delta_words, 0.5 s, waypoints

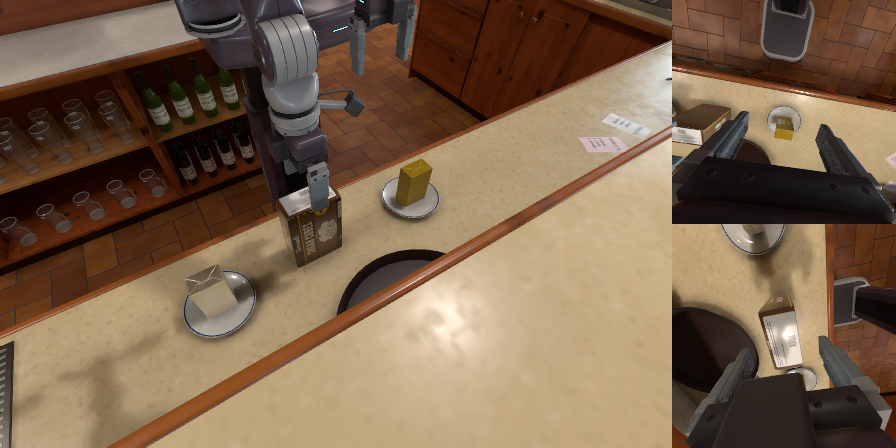R -61 402 399, 1 100 0, -49 0 87, 94. L 79 310 644, 0 100 0, 86 0 50, 94. Camera 606, -2 79 61, 100 2 0

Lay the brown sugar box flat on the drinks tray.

R left 2 down 71 away 3 tipaway 0 close 22 L right 0
